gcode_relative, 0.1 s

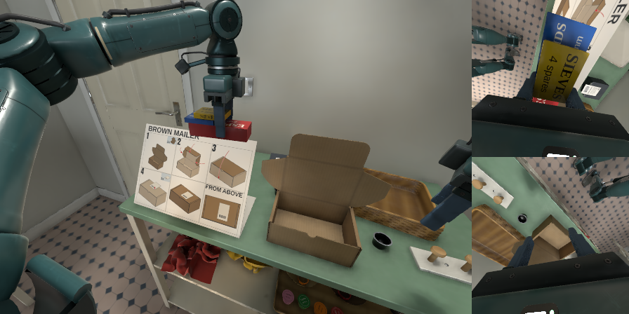R 451 -196 271, 7 13 -99, -87 49 0, 70. L 494 222 340, 0 1 -100, 99 13 1, 49. Base. Camera 113 35 508, 79 33 -51, 38 -92 0

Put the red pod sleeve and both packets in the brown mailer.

T2 G91 G1 X0.0 Y0.0 Z0.0 A0.0 B0.0 C0.0 S40.6
M100 (base) 2.0 -5.1 0.4
